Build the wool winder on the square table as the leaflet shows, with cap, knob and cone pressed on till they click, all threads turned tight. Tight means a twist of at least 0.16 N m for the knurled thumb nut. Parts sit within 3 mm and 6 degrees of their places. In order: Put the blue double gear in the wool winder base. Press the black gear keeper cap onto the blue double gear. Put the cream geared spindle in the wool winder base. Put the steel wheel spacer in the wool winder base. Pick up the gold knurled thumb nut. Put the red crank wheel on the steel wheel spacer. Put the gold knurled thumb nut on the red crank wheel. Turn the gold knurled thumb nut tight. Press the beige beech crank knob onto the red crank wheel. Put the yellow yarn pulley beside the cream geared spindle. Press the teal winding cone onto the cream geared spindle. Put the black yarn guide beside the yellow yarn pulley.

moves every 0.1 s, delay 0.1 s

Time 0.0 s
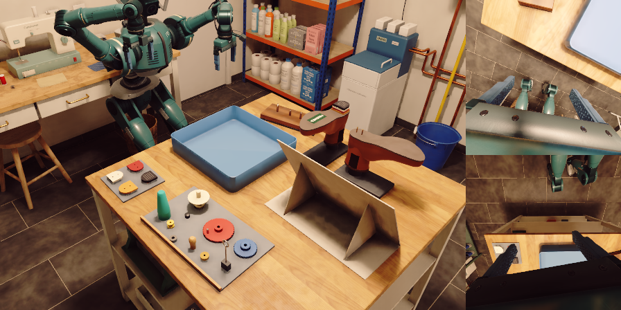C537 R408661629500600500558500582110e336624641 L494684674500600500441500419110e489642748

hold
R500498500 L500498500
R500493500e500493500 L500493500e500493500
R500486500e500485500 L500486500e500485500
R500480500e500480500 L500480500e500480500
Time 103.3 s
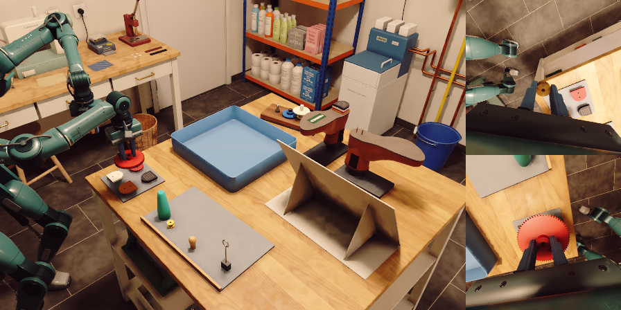C537 R411703523499600500421500438027e356660473 L366706568501600500600499504025e333623630

B485530485
B486528486
B487526487
B488524488
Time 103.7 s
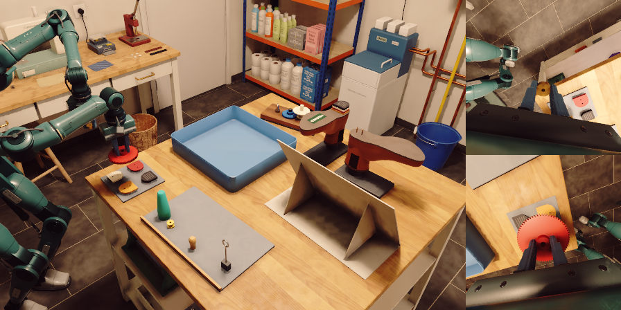C537 R404703530499600500419500442027e347660483 L361706576501600500600499499025e332623640

B489523489
B489521489
B490519490
B491517491
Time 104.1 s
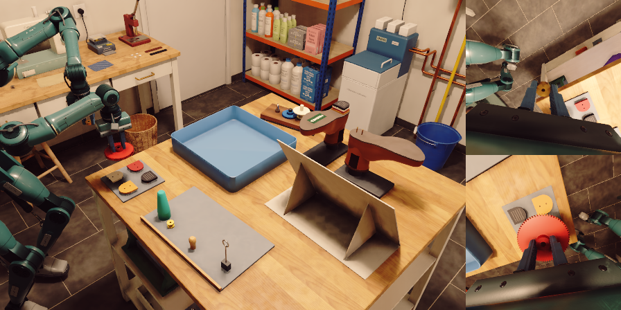C537 R399703535499600500417500445027e340660490 L358706583501600500600499495025e331623648

B493515492
B493513493
B494511495
B495510496
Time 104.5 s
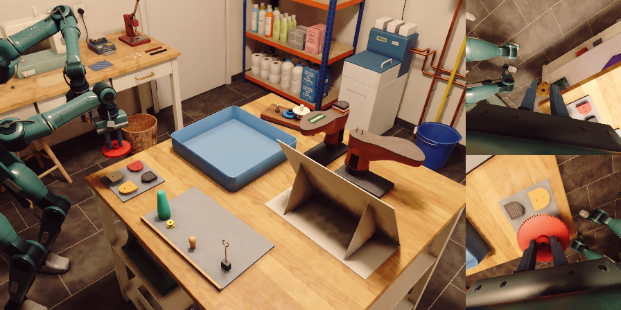C537 R396703538499600500415500447027e336660495 L356706587501600500600499493025e330623653

B497508496
B498505497
B498502499
B499501500
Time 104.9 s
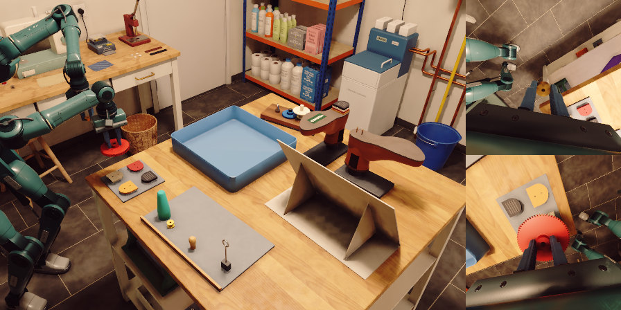C537 R394703540499600500415500448027e334660497 L355706590501600500600499492025e330623656

B501502500
B503503499
B504505499
B505507499
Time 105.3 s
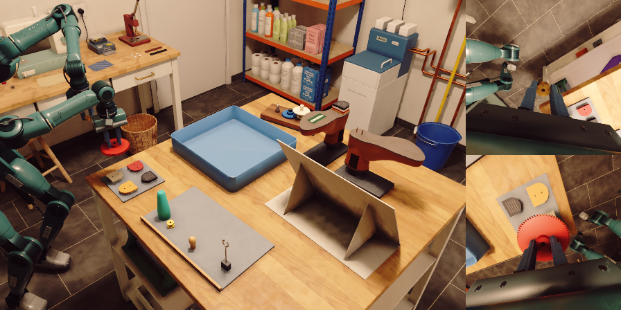C537 R395703541499600500415500448027e335660498 L356706590501600500600499492025e331623656

B507510499
B509512498
B510514498
B511515498
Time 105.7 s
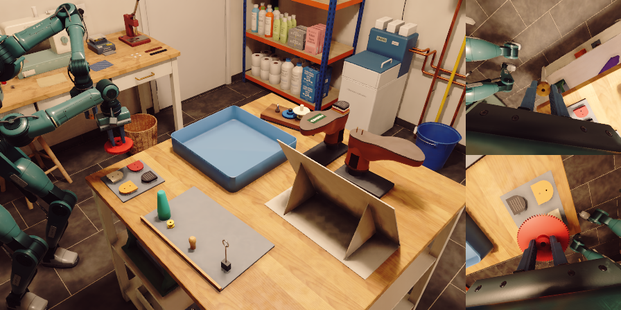C537 R398703544499600501414500448027e338660501 L359706594501600500600499491025e335623660

B513517498
B514519498
B515520497
B517522497
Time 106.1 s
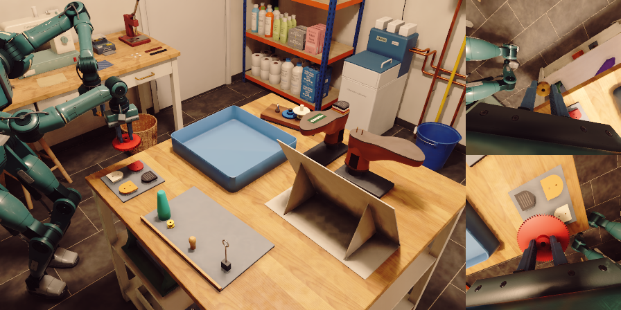C537 R404703550499600501414500449027e344660508 L366706600501600500600499491025e341623666

B518524497
B519526497
B521527496
B522529496
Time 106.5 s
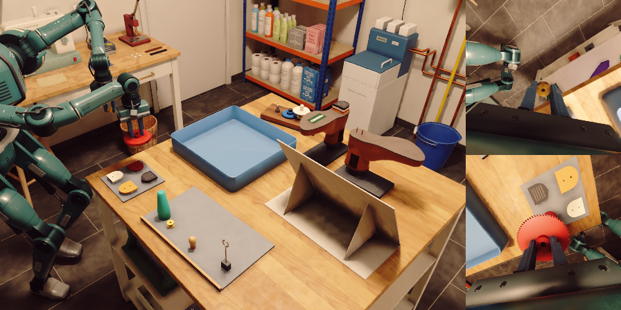C537 R413703558499600501414500450027e352660516 L375706608501600500599499490025e351623674

B523530496
B523531496
B524532496
B525534496
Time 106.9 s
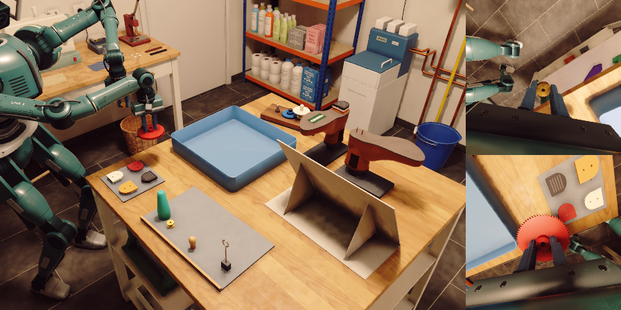C537 R425703568499600500413500451027e363660527 L387706618501600500599499489025e364623685

B526535495
B527536495
B528536495
B529537495
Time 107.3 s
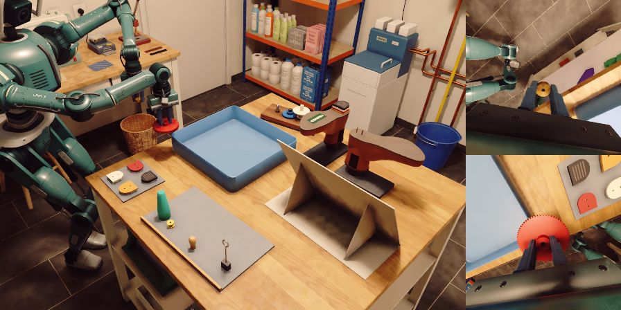C537 R438703579499600501412500452027e376660539 L401706630501600500599499487025e379623697

B529538495
B529539495
B529539495
B530540495
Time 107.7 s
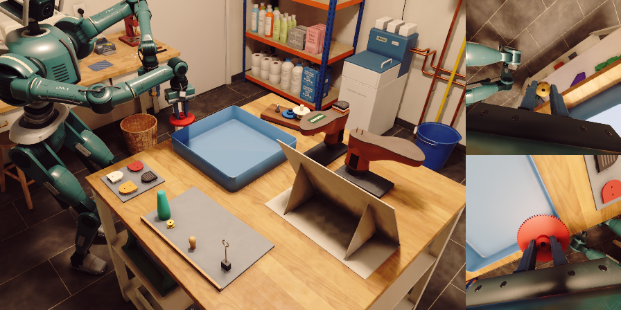C537 R453703591499600501412500453027e390660552 L417706643501600500599499486025e396623710

B530540495
B530540495
B530540494
B531540494
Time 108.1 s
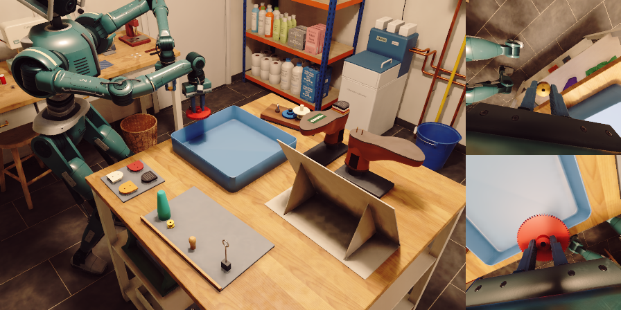C537 R468703604499600500411500455027e405660566 L433706656500600500599500484025e413623724

B531540495
B530540495
B529540495
B529539495
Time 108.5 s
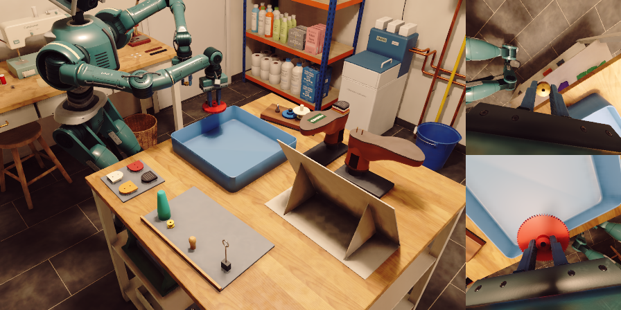C537 R485703616499600501410500456027e421660579 L450706669500600500598500482025e432623737

B529538495
B529538495
B528537495
B528536495
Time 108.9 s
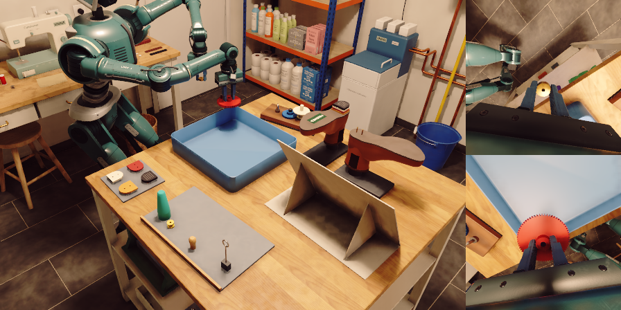C537 R500703628499600501409500458027e436660592 L467706682500600500598499481025e449623750

B527536495
B526535495
B525533496
B524532496
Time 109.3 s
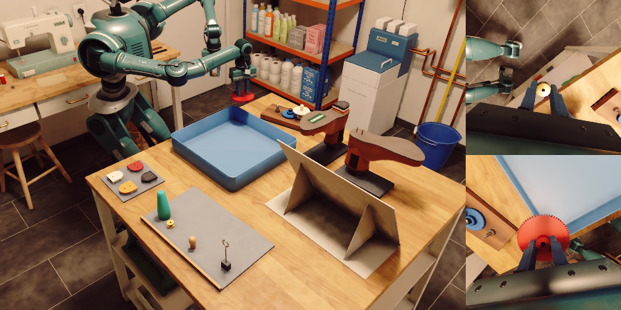C537 R515703639499600501409500459027e450660604 L482706693500600500598500479025e466623761

B523531496
B522530496
B522528496
B521527496
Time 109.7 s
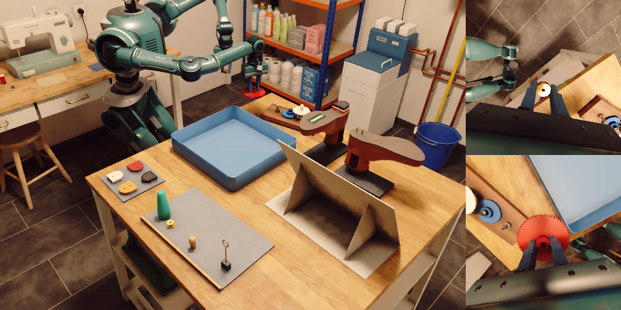C537 R528703648499600501408500460027e462660614 L496706702500600500598499478025e480623771

B519525497
B517524497
B516522497
B515520497
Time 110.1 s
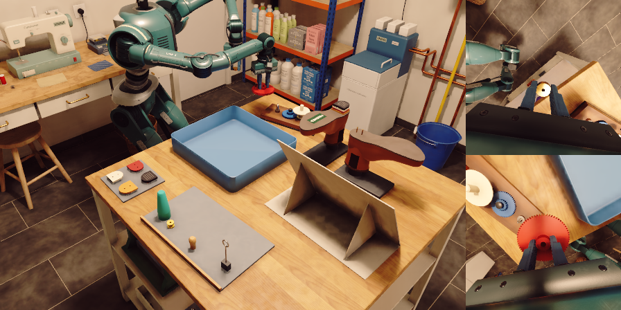C537 R538703655499600501408500461027e472660622 L507706710500600500597500477025e492623779

B514518498
B513517498
B511515498
B510513498
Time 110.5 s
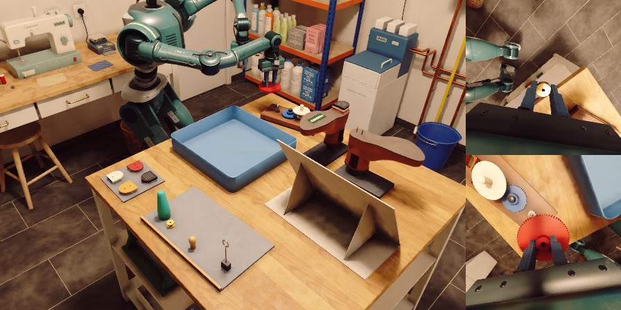C537 R546703660499600501408500462027e480660627 L515706715500600500597499476025e501623784

B508511499
B506509499
B505507499
B504505499
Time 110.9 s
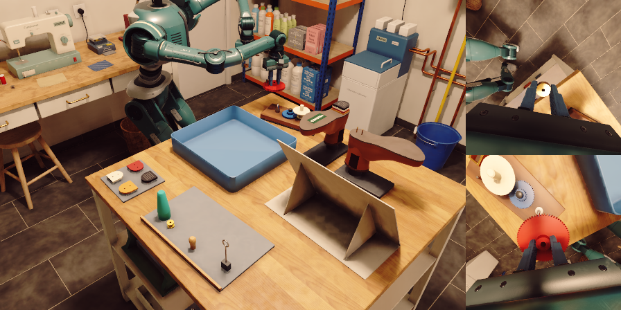C537 R551703664499600501407500462027e485660631 L520706719500600500597500476025e506623788

hold
hold
hold
B502499499
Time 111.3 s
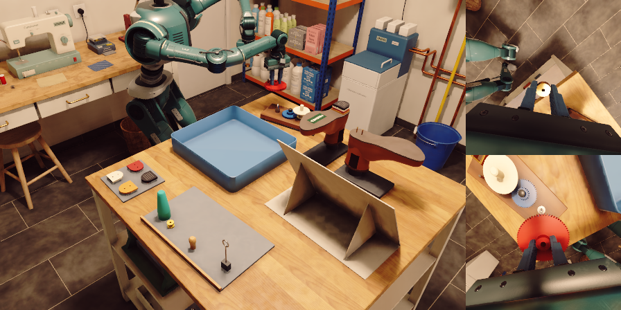C537 R552703664499600501407500462027e486660632 L522706720500600500597500476025e507623789

B508495495
B516489489
B519486487
B514490491
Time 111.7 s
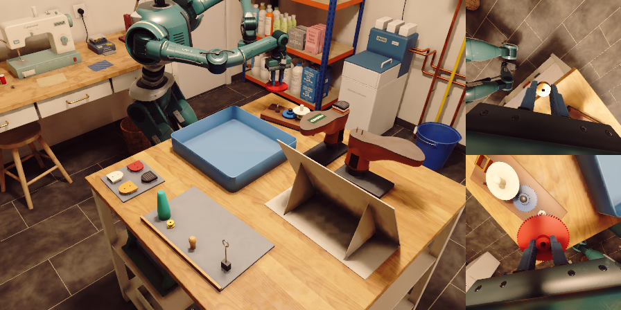C537 R554702660500600500407500464027e487660628 L524706715501600499597499474025e511623784

hold
hold
hold
hold
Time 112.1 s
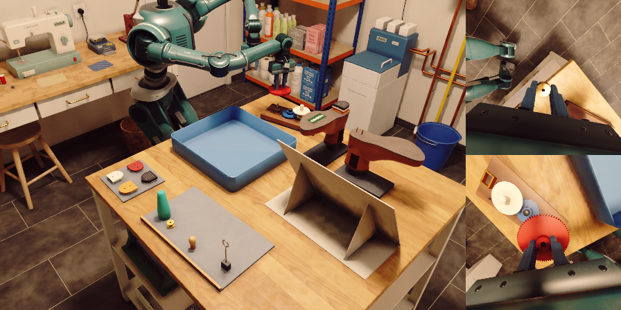C537 R556703654499600501406500465027e489660623 L527706710501600500596499473025e515623779

hold
hold
R500501500
R499508500
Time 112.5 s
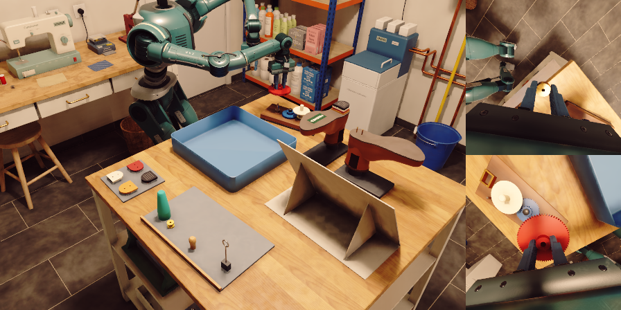C537 R556703654499600501406500465027e489660623 L527706710501600500596499473025e515623779

R499515499
R499520499500501500500
R499523499500501499500
R498525499
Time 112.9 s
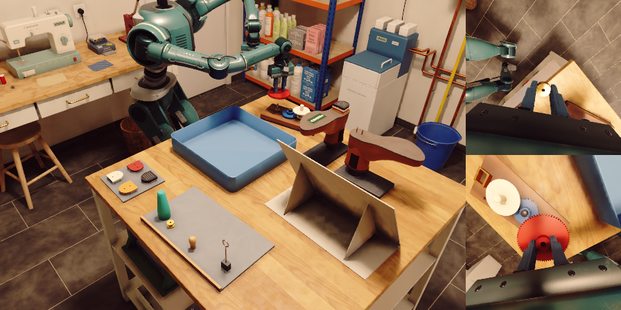C537 R556708653499600501406500466027e488663623 L527706710501600500596499473025e515623779

R499523499
R499520500
R500516500
R500512500
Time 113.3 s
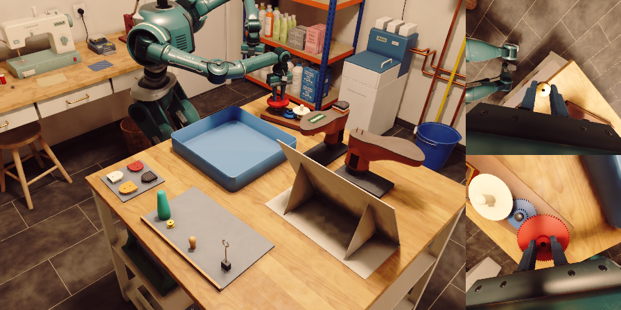C537 R555719653500600501406500466027e487668622 L527706710501600500596499473025e515623779

R500508500
hold
R500501500
hold
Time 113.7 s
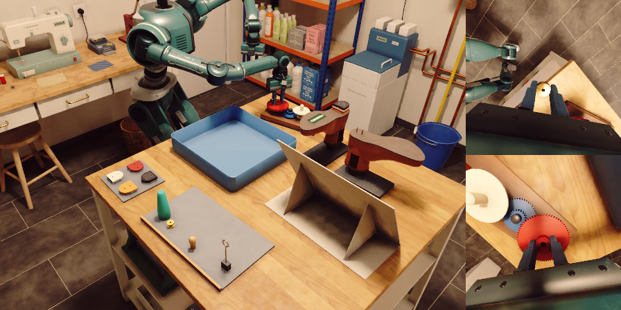C537 R555723653500600500406500466027e486670623 L527706710501600500596499473025e515623779

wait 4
R499499501
hold
hold
R499504501
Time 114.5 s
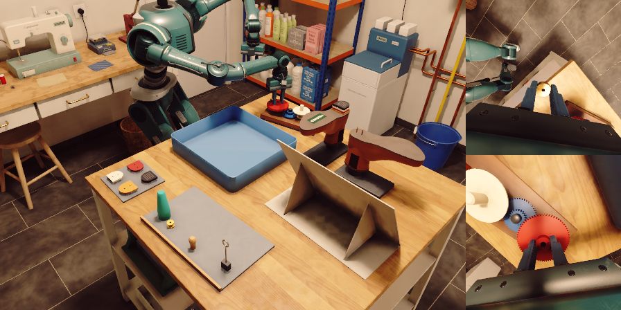C537 R555723653501600500406501466027e486670623 L527706710500600500596499473025e515623779

R499509501
R499511501
R499510501500500501511
R499506501
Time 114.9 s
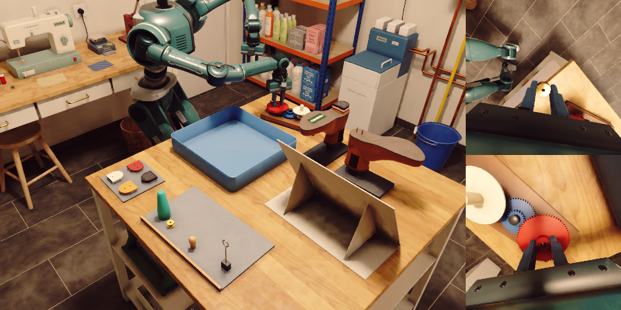C537 R555726653501600500406501466027e486671623 L527706710500600500596499473025e515623779

R499502501500500500500
hold
R500498499
R500488499
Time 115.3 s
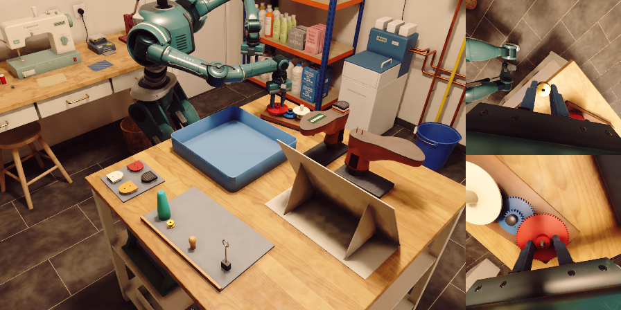C537 R555727653500600500406500466038e486672624 L527706710501600500596499473025e515623779

R497477497
R488475491500500500503
R478481484
R467490477
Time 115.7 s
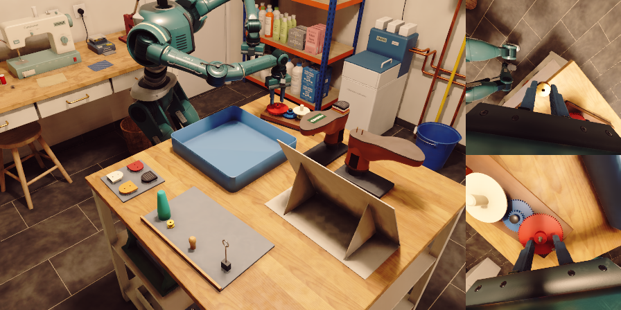C537 R553719652501600500406501466041e485670619 L527706710500600500596499473025e515623779

R460496472 L501500498
R457499470 L505502490500498500500
R457500470 L510504479500496500500
R457501469e466502458 L517505468500494500500
